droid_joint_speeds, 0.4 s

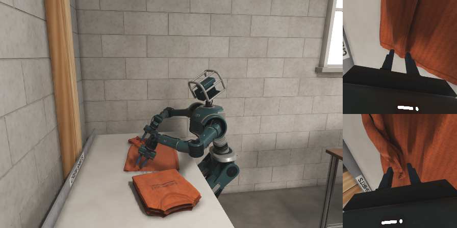R joints 77 47 -82 119 52 -80 153, 499 -159 857, 54 4 -84, -83 -15 -54, 38. L joints 76 56 -80 107 59 -70 -40, 547 252 842, 51 -3 -86, -86 6 -51, 30. Torso joints 289. Base. Camera 555 1727 1527, -14 -96 -23, -99 14 0

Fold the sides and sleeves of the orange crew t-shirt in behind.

[0.16, 0.11, 0.14, 0.08, 0.41, -0.10, -0.37, 0.66, 0.12, 0.15, 0.11, 0.19, 0.18, -0.17, -0.04, 0.70, 0.000, 0.000, 0.000, 0.000]
